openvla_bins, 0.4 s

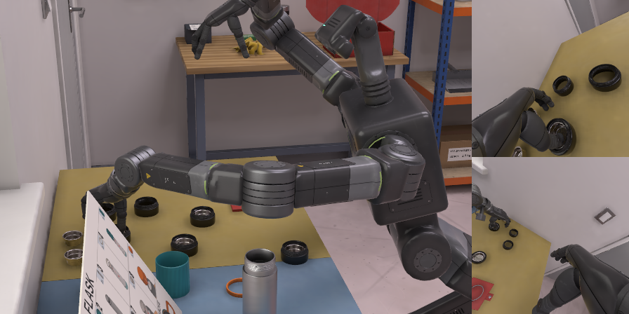R -35 -251 1796, 1 92 38, -100 1 0, 96, tips 15 -12 123, 21 106 124, 4 106 125, -13 107 122, -28 104 102. L -285 156 1644, -7 90 43, 78 32 -53, 55, tips 16 -12 125, 24 -82 125, 6 -83 126, -10 -40 66, -21 -39 60. Base. Camera 794, 0 -93 -38

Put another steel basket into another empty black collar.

130 127 128 128 128 128 255 128 128 128 128 128 128 128 128 128 128 128 128 128 128 128 113 123 89 123 123 118 147 127 128 128 128 128 128 128 128 128 128 128 128 128 128 128 128 128 128
